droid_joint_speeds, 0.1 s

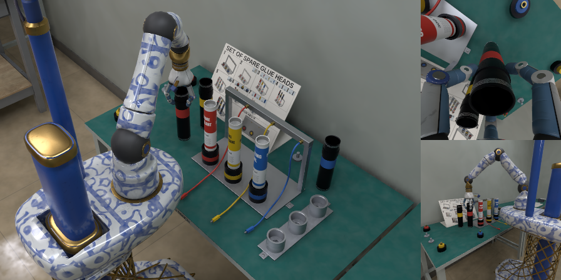R joints -23 36 14 100 -12 46 -51, 457 261 953, 0 -1 -100, -8 100 -1, 50, tips 0 -32 146, 30 17 146, -29 17 146. Torso joints 594. Base. Camera -464 -932 2132, 49 55 -68, 74 -67 0

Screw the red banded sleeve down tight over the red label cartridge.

[0.39, -0.39, 0.38, -0.04, 0.01, 0.47, -1.12, 0.75, 0.000, 0.000, 0.000, 0.000, 0.000, 0.000, 0.000, 0.000, 0.000, 0.000, 0.000, 0.000, 0.00]
